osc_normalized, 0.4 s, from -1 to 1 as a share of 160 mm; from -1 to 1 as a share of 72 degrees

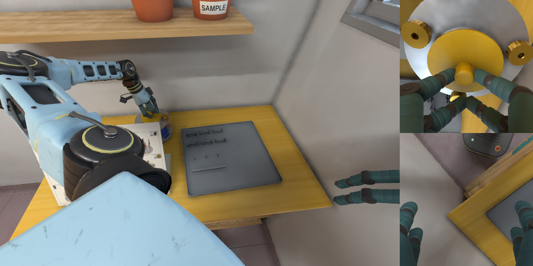R 402 -97 1161, 0 0 -100, -29 96 0, 112, tips 19 -66 131, 19 66 131, -19 66 131, -19 -66 131. L 296 623 960, 23 -16 -96, 50 87 -3, 16, tips 18 14 130, 19 -18 131, -19 -5 127, -19 5 127. Base. Head 49 50. Camera 103 62 1467, 42 49 -77, 76 -65 0

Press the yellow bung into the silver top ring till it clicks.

[-0.002, -0.002, 0.000, 0.000, 0.000, 0.000, -1.00, 0.000, 0.000, 0.000, 0.000, 0.000, 0.000, 0.000, 0.000, 0.000, 0.000, 0.000, 0.000, -0.003, -0.003, -0.008, 0.000, 0.000, 0.000, 0.59, 0.000, 0.170, 0.073, 0.000, -0.244, 0.122, 0.000, -0.173, 0.089, 0.000, 0.173, 0.090, 0.000, 0.000, 0.000, 0.000, 0.000]
